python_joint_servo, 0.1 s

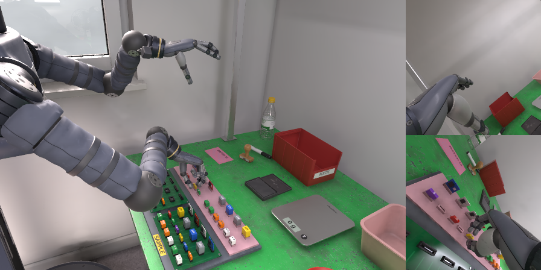R joints 43 15 -74 88 0 -94 61, 537 -84 791, 1 -41 -91, 100 -5 4, 15, tips 14 32 124, 24 62 125, 6 62 125, -10 40 66, -21 39 60. L joints 60 13 -50 117 4 -83 47, 587 -26 1191, 64 -18 -74, -72 20 -67, 96, tips 15 12 123, 21 -106 124, 4 -106 125, -13 -107 122, -28 -104 102. Torso joints 724. Base. Camera 164 -823 1421, 42 78 -46, 89 -46 3
right.servo_j([0.752, 0.264, -1.296, 1.539, 0.006, -1.644, 1.057])
right.gripper.move(0.015)
right.move_thumb(0.014, 0.032, 0.124)
right.move_index(0.024, 0.062, 0.125)
right.move_middle(0.006, 0.062, 0.125)
right.move_ring(-0.010, 0.040, 0.066)
right.move_little(-0.021, 0.039, 0.060)
left.servo_j([1.044, 0.230, -0.868, 2.036, 0.067, -1.443, 0.821])
left.gripper.move(0.096)
left.move_thumb(0.015, 0.012, 0.123)
left.move_index(0.021, -0.106, 0.124)
left.move_middle(0.004, -0.106, 0.125)
left.move_ring(-0.013, -0.107, 0.122)
left.move_little(-0.028, -0.104, 0.102)
torso.move(0.724)
base.move(0.000, 0.000, 0.000)

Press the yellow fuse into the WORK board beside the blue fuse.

right.servo_j([0.750, 0.264, -1.297, 1.536, 0.004, -1.640, 1.059])
right.move_thumb(0.015, 0.032, 0.124)
